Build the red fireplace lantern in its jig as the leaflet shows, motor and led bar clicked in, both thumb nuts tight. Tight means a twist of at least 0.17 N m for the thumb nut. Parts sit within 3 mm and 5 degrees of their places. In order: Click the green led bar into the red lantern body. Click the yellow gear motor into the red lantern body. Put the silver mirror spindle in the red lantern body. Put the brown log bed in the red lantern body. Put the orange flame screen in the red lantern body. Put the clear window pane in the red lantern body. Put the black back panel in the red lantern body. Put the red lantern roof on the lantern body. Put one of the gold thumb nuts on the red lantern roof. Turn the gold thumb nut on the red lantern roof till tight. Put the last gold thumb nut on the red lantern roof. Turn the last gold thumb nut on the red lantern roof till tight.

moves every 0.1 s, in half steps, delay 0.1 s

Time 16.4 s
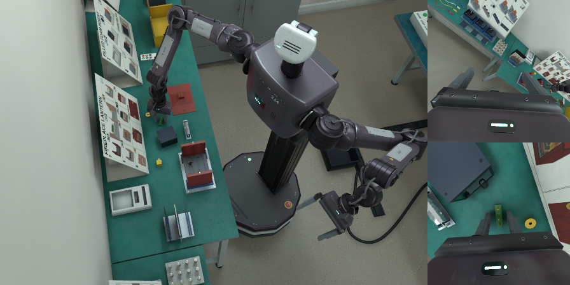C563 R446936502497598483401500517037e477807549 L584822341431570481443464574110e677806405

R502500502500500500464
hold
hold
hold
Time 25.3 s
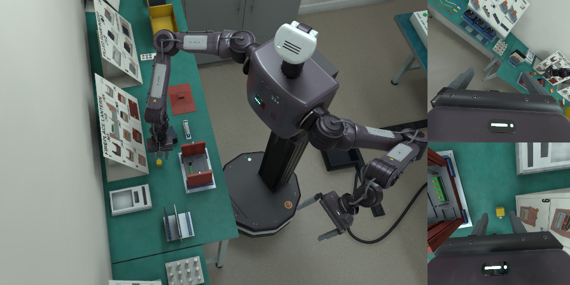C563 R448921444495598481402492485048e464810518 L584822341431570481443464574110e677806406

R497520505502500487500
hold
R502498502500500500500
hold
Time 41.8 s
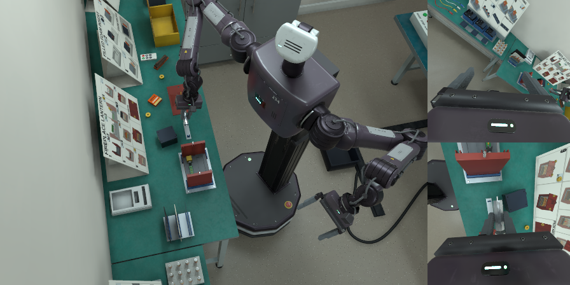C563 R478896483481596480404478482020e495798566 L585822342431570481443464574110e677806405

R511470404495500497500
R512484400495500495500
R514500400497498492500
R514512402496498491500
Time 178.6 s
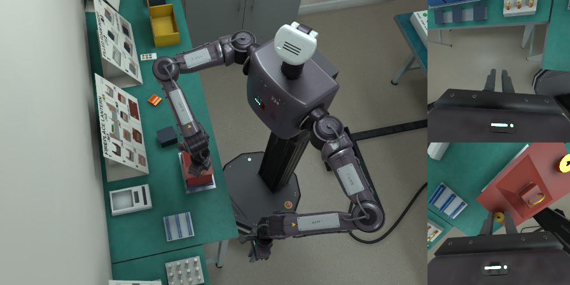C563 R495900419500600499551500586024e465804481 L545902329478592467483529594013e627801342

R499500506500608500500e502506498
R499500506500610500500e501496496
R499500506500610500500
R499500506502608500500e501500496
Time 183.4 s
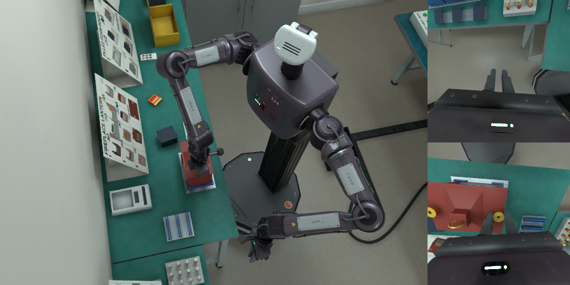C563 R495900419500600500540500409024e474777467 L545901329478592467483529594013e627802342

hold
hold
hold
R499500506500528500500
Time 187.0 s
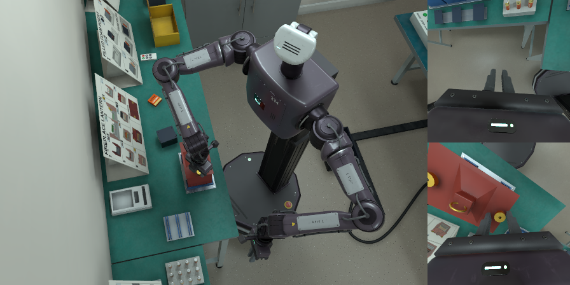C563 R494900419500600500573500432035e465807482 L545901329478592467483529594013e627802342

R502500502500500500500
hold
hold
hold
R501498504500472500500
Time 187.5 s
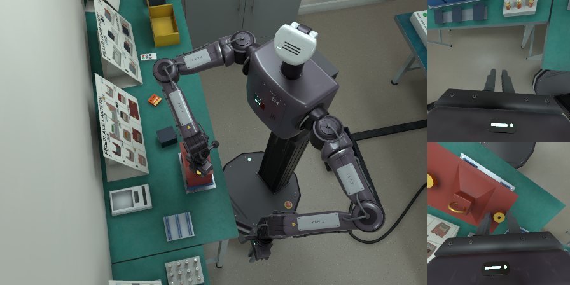C563 R495900419500600500573500432035e465807482 L545901329478592467483529594013e627802342

R501498504500440500500
R500498502500418500500
R500498502500402498500e502474487
R500500502500394498500
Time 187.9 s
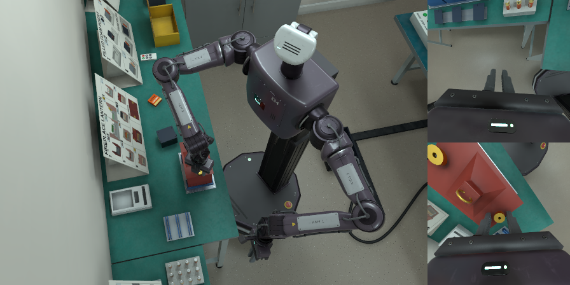C563 R494900419500600500594501465035e465805481 L545901329478592467483529594013e627802342

R500498502498390500500
R501498504498392500500e503472485
R501498504500392500500
R501498504500392500500
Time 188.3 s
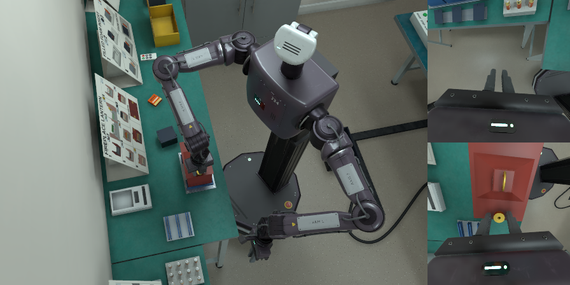C563 R494900419500600500589500546035e465799479 L545901329478592467483529594013e627802342

R502498502500392500500
R500500502500392500500e507470484
R499500504500392500500
R501498504498392500500
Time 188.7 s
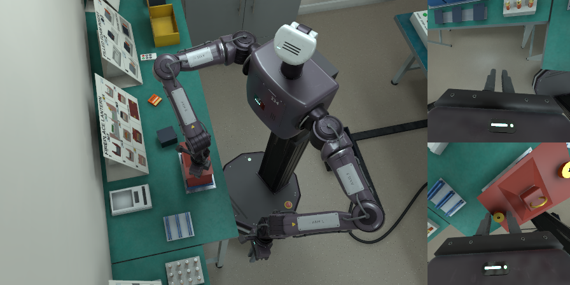C563 R495901419500600500525500597035e467793476 L545901329478592467483529594013e627802342

R501498504498392500500e511470482
R500498502500392500500
R500498502500392500500
R501500504500392500500
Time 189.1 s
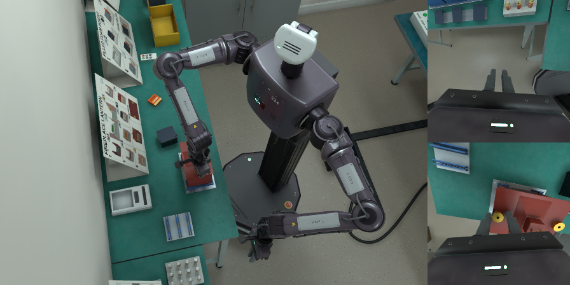C563 R494900419500600500445500584035e469786473 L545901329478592467483529594013e627801342

R500498502500392500500e510484488
R500498502500392498500e505490495
R501498504500392500500e502498498
R501498504500392500500e500504498
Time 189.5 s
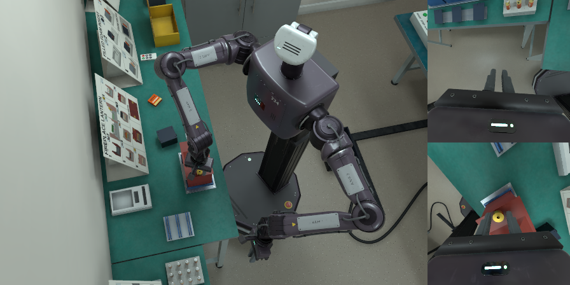C563 R494900419500600500401500515035e471782470 L545902329478592468483529594013e627802342

R501500504500392500500e500504498
R500500502500392500500e498506500
R500500502500394500500
R501498504500394500500e502498498
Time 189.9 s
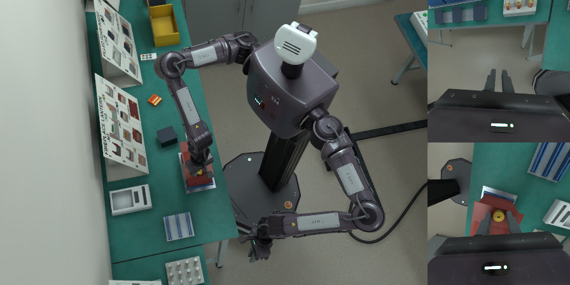C563 R495900419500600500422500437035e471782470 L545901329478592467483529594013e627801342

R501498504500392498500
R501500504500392498500
R500498502500394500466
R502498502500410500500
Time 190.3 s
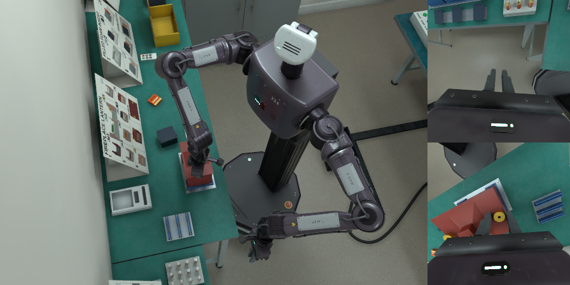C563 R494901419500600500494500400035e472779469 L545901329478592467483529594013e627801342

R500498502500432500500
R501498504500462500500
hold
hold
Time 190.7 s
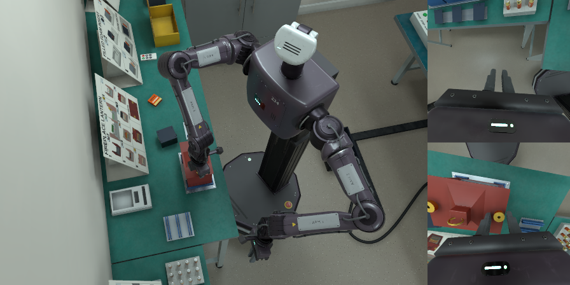C563 R495900419500600500545500411035e475775466 L545901329478592467483529594013e627801342

R499500504
hold
hold
hold
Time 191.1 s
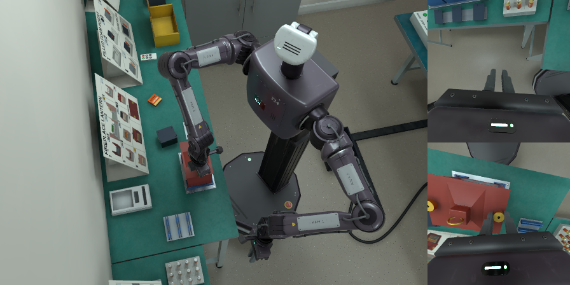C563 R495900419500600500545500411024e475775466 L545901329478592467483529594013e627801342

hold
R499500506500528500500
R499500506500558500500
R499500506500584500500
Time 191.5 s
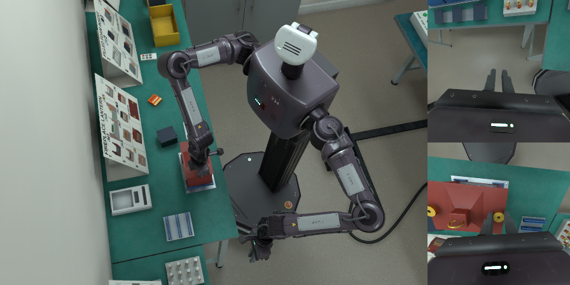C563 R495900419500600500532500405024e475776467 L545901328478592468483529594013e627801342

R499500506500600500500
R499500506500608500500
R499500504500610500500
R499500504500610500500e488530512
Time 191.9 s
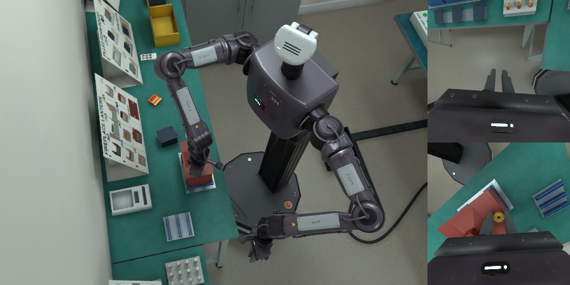C563 R495900419500600500458500409024e471782471 L545901329478592468483529594013e627801342

R499500506500610500500
R499500506500610500500
R499500506500610500500
R499500504500610500500
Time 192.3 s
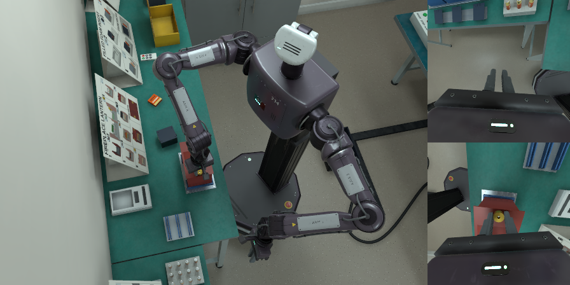C563 R495900419500600500404500471024e468789475 L545901328478592468483529594013e627801342

R499500504502610500500
R499500506502610500500e497526507
R499500506500610500500
R499500506500610500500
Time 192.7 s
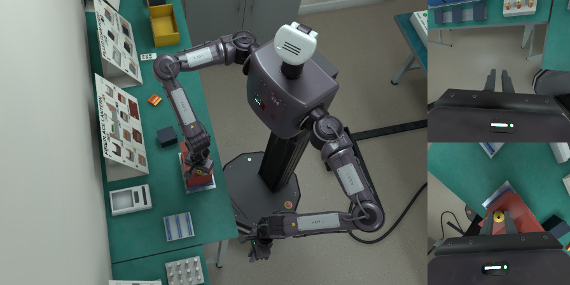C563 R495900419500600500414500551024e466795477 L545901329478592468483529594013e627802342

R499500504500610500500
R499500504500608500500
R499500504500608500500e501526504
R499500506500610500500
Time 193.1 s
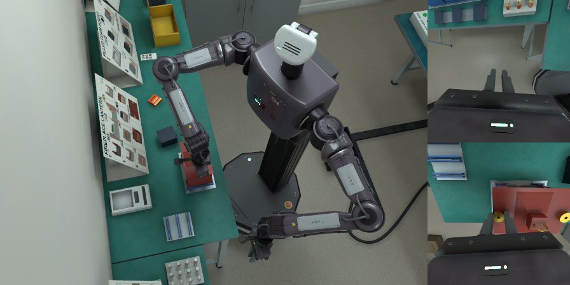C563 R495900419500600500480500598024e465802480 L545901329478592467483529594013e627802342

R499500506500610500500e502508498
R499500506500608500500e501500496
R499500506500608500500e502506498
R499500506500610500500e501498496
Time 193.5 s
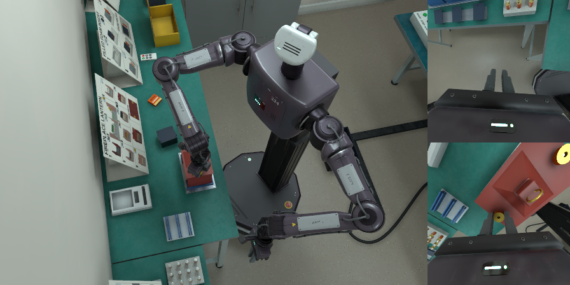C563 R495900419500600500560500580024e465804481 L545901329478592468483529594013e627802342

R499500506500610500500
R499500506502608500500e501500496
R499500506502608500500e501500496
R499500506500608500500e501498496
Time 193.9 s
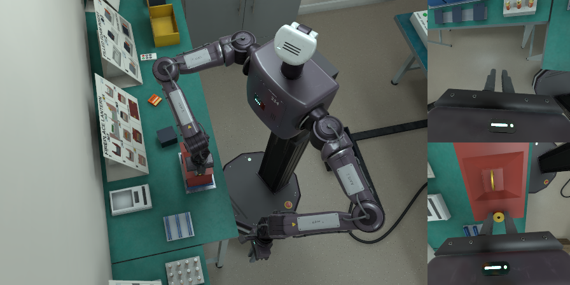C563 R495901419500600500600500510024e465805481 L545901329478592467483529594013e627802342

R499500506500606500515e501498496
R499500506500592500511
R499500506500570500500
R499500506500538500500
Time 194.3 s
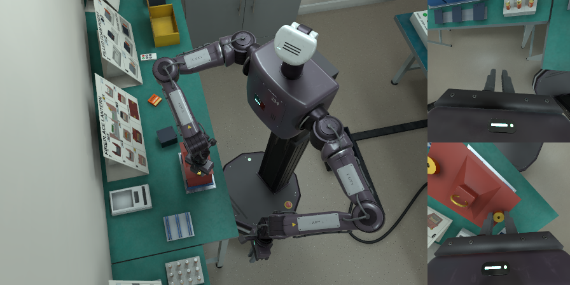C563 R495901419500600500580500440024e465805481 L545901329478592468483529594013e627802342

R499500504500512500500
hold
hold
hold
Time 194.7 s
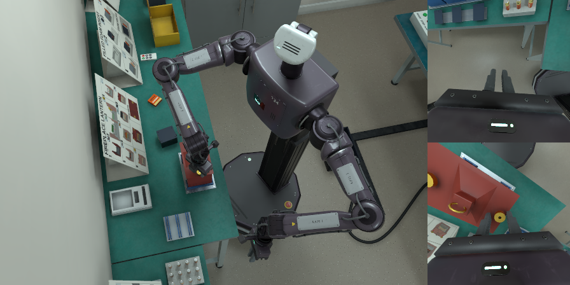C563 R494901419500600500573500432035e465807482 L545901329478592467483529594013e627802342

hold
hold
hold
R501500504500474500500
R501500504500442500500e501482492
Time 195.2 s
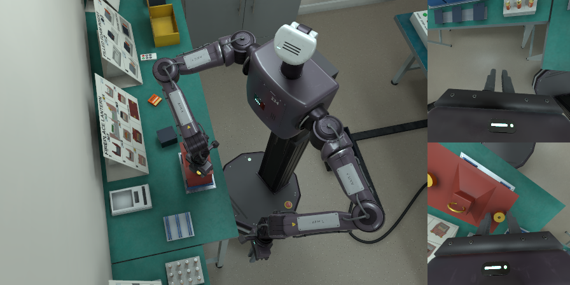C563 R495901419500600500573500432035e465807482 L545901329478592467483529594013e627802342

R500498502500418500500
R500498502500402500500
R501498504500394500500e503474485
R501498504500394500500
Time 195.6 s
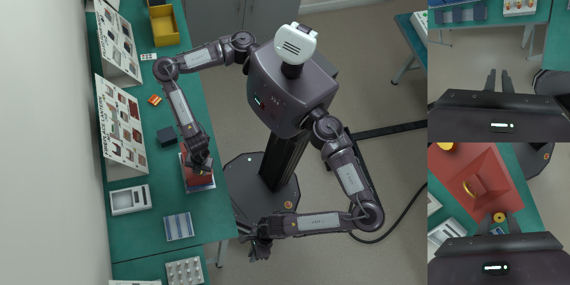C563 R494901419500600500599500485035e465803480 L545901329478592467483529594013e627801342

R501498504500394500500
R501498504500394500500e504470487
R501498504500392500500
R500498502500392500500
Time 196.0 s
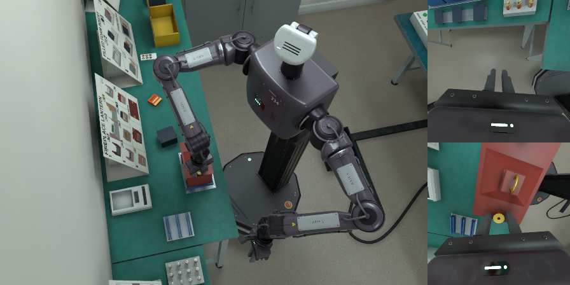C563 R494901419500600500579500562035e466796478 L545901329478592467483529594013e627801342

R500500502500394500500e509472482
R500498502500394500500
R501498504500394500500
R503500504500394498500e511472484
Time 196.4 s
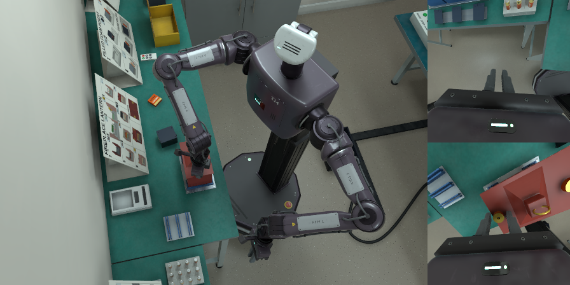C563 R494901419500600500507500600035e468790474 L545901329478592467483529594013e627801342

R500498502498392498500
R501498504498392500500
R501498504500394500500
R500498502500394500500e508490488
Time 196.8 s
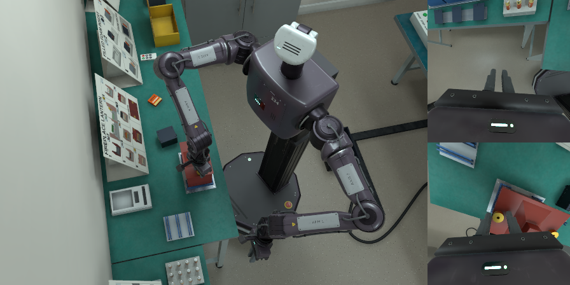C563 R495901419500600500431500573035e470783471 L545901329478592467483529594013e627801342

R500498502500394500500e498506500
R501500504500394500500
R499500504500392500500e502500498
R500498502500392500500e496508503
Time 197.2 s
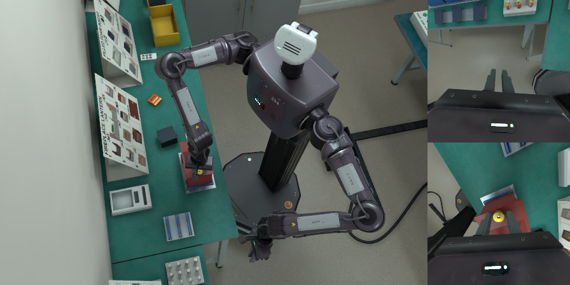C563 R495901419500600501400500499035e471781470 L545901329478592467483529594013e627801342

R500500502500394498500
R500500502500396498466e500504498
R500498502500412500500
R501498504498432500500e500500500
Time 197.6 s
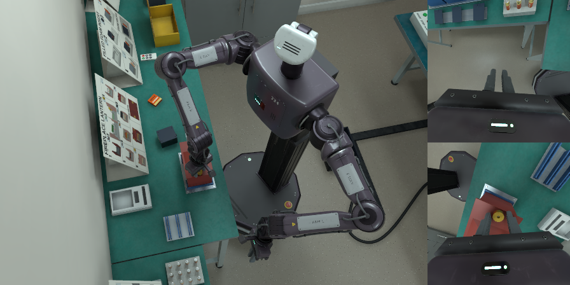C563 R495901419500600500433501426035e471782470 L545901329478592467483529594013e627801342

R501498504498462500500
R501500504500488500500
hold
hold
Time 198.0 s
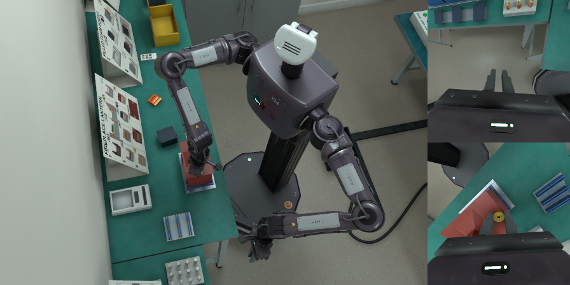C563 R495901419500600500460500408024e471781470 L545901329478592467483529594013e627801342

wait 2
R501500504500522500500
R501500504500546500500
R501500504500566500500
R501500504500580500500
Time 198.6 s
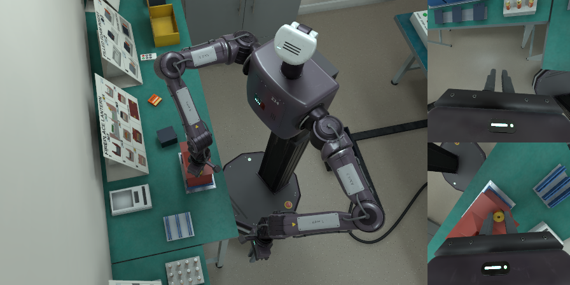C563 R495901419500600500445500417024e470783471 L545901329478592467483529594013e627801342

R501500504500584500500
R501500504500584500500
R500500502500584500500
R500498502500584500500
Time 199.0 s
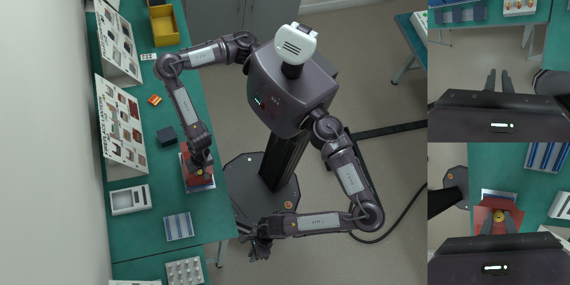C563 R495901419500600500406500466024e468789474 L545901329478592467483529594013e627801342

R500498502500584500500
R498498502500584500500
R499498504500584500500e496518509
R499498504500586500500
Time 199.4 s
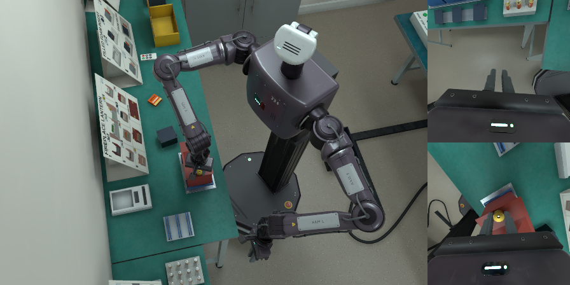C563 R495901419500600500404500530024e466795477 L545901329478592468483529594013e627801342

R499500504500584500500
R499498504500584500500
R499498504500584500500
R499500504500584502500
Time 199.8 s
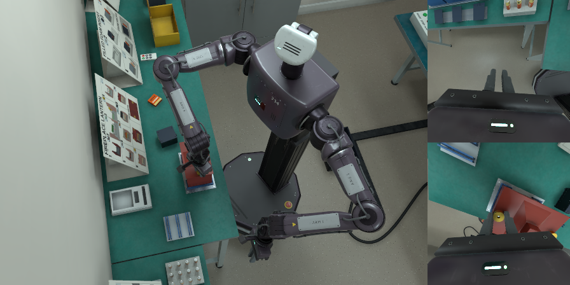C563 R495901419501600500442500582024e465799479 L545901329478592467483529594013e627802342

R499500504500586502500e500516502
R499498504500586500500
R497498505500584500500
R497498505500584502500e500504500
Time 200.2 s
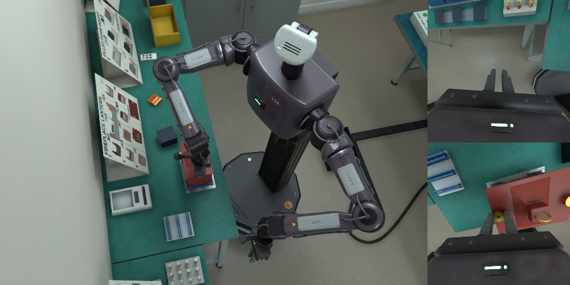C563 R495901419501600500504500600024e465804481 L545901328478592467483529594013e627801342

R497500507500584502500e501490494
R499500506500584502500
R497498507500586500500e501496496
R497498507500586500500
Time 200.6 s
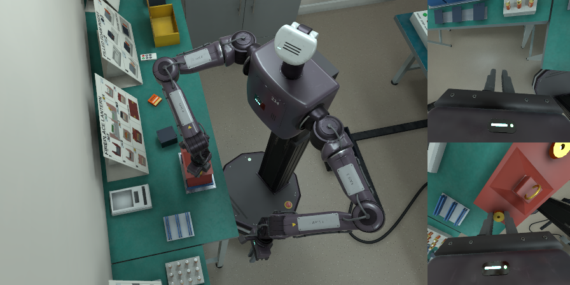C563 R495901419500600500564500577024e465805481 L545901328478592468483529594013e627801342

R501498506500584500500e502508498
R501498504500586500500e501500496
R501498504500586500500e502494491
R500498502500586500500
